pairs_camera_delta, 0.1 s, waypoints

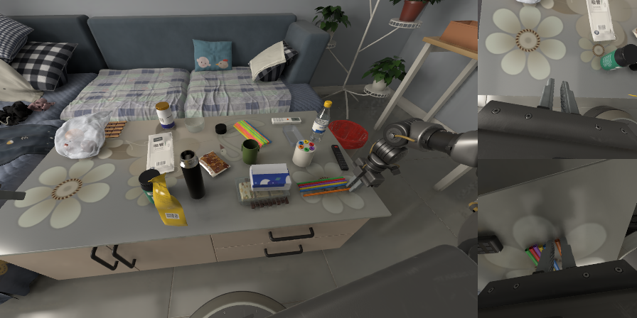R 461 115 775, -21 70 69, 11 71 -69, 13. L -578 94 486, 3 25 97, 100 4 -4, 14. Base. Camera 1098, 0 -70 -71

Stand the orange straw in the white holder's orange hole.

R: position x=-3 y=+0 z=+0 rotation rx=+0.0 ry=-0.5 rz=-0.5 | L: position x=+0 y=+0 z=+0 | base forward=+0 left=+0 turn_left=+0.0
